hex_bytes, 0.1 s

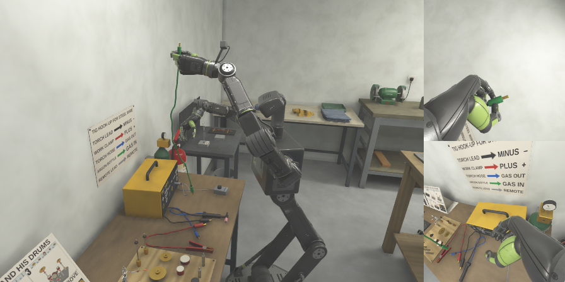R -124 596 1496, 16 67 -72, -96 27 3, 32, tips 15 23 124, 21 70 125, 4 70 126, -13 71 122, -27 72 109. L -136 107 1179, -57 -28 77, 80 -1 59, 2, tips 17 -34 106, 19 -56 109, 7 -45 62, -10 -43 56, -22 -42 51. Base. Camera 947, 0 38 92, 100 -1 0

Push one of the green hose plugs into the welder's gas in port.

800800800800800800AB68008008008008008008008008008008008008008008008277BD77D839800811FFF8008008008008008008008008008008008008008008007F67DA7C7
